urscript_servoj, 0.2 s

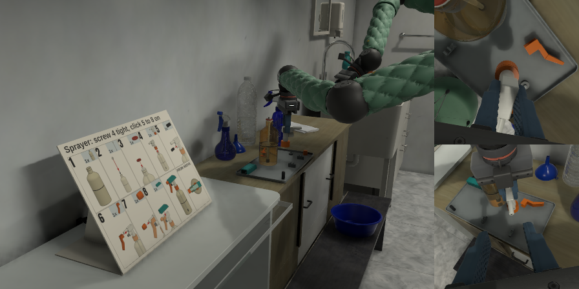R joints 111 32 -130 128 21 -42 -82, 689 14 260, 60 48 -64, 63 -78 0, 40. L joints 65 33 -73 92 -112 93 91, 822 111 126, 0 0 -100, 57 -82 0, 17. Torso joints 775. Base. Camera 279 1684 535, 46 -84 -28, -88 -48 0
servoj([1.9369, 0.5583, -2.2672, 2.2383, 0.3704, -0.7319, -1.4388]) # right
rq_move(162) # right
servoj([1.1279, 0.5715, -1.2827, 1.6128, -1.9470, 1.6174, 1.5825]) # left
rq_move(216) # left
set_torso([0.775])
set_base([0.000, 0.000, 0.0000])

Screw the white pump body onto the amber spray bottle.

servoj([1.8624, 0.5300, -2.2316, 2.1908, 0.3072, -0.7675, -1.4064]) # right
rq_move(69) # right
servoj([1.1587, 0.5862, -1.2251, 1.6360, -1.9129, 1.6923, 1.8260]) # left
rq_move(255) # left
set_base([0.000, 0.000, 0.0003])
